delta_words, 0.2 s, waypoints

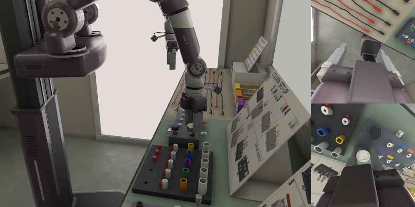R 132 437 839, 1 100 0, -42 1 91, 41. L 75 314 1265, 0 100 0, 6 0 -100, 94. Base. Camera 1297, 0 38 92, 100 1 0

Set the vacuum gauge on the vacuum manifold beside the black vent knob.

R left 1 down 1 cw 11 open 15 L right 0 tipaway 0 B500500500
